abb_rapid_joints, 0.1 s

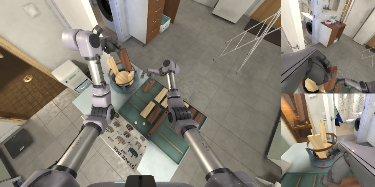R joints 41 -5 53 46 -83 -18, 596 -37 162, -44 52 -73, 80 59 -7, 64, tips 15 7 125, 24 86 126, 5 86 125, -11 40 66, -27 38 59. L joints 45 -7 98 20 -104 49, 635 112 426, -2 -72 -69, -94 -23 26, 9, tips 15 -35 124, 22 -60 125, 5 -59 125, -12 -43 56, -28 -40 51. Torso joints 569. Base. Head 0 69. Camera 216 0 856, 36 0 -93, 0 -100 0
T_ROB_R: MoveAbsJ [41.2,-5.4,53.3,46.4,-83.1,-17.8], vmax, fine, tool0;
T_ROB_R: g_MoveTo 64.0;
T_ROB_R: Set_thumb [14.8,7.2,124.6];
T_ROB_R: Set_index [24.0,86.0,125.5];
T_ROB_R: Set_middle [5.0,86.5,125.4];
T_ROB_R: Set_ring [-11.3,40.1,66.2];
T_ROB_R: Set_little [-27.1,37.7,59.4];
T_ROB_L: MoveAbsJ [44.7,-7.1,97.8,19.6,-103.6,48.9], vmax, fine, tool0;
T_ROB_L: g_MoveTo 9.3;
T_ROB_L: Set_thumb [15.5,-35.1,123.5];
T_ROB_L: Set_index [21.6,-59.7,125.1];
T_ROB_L: Set_middle [5.0,-59.0,124.9];
T_ROB_L: Set_ring [-11.8,-42.7,55.8];
T_ROB_L: Set_little [-27.7,-39.8,50.9];
Set_torso [568.8];
Set_base [0.0,0.0,0.0];
Set_head [0.1,68.8];

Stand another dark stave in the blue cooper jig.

T_ROB_R: MoveAbsJ [38.1,-7.8,54.8,35.7,-76.0,-28.9], vmax, fine, tool0;
T_ROB_R: Set_thumb [14.8,7.3,124.7];
T_ROB_R: Set_index [23.6,86.1,125.5];
T_ROB_R: Set_middle [5.0,86.9,125.4];
T_ROB_R: Set_ring [-11.3,40.1,66.3];
T_ROB_R: Set_little [-27.3,37.6,59.5];
T_ROB_L: MoveAbsJ [43.9,-8.7,95.0,5.1,-99.7,58.8], vmax, fine, tool0;
T_ROB_L: g_MoveTo 0.0;
T_ROB_L: Set_thumb [17.4,-52.6,116.8];
T_ROB_L: Set_index [20.6,-50.6,122.0];
T_ROB_L: Set_middle [5.0,-49.9,120.9];
T_ROB_L: Set_ring [-11.7,-42.8,55.7];
T_ROB_L: Set_little [-27.5,-39.9,50.9];
Set_base [-0.1,0.1,0.0];
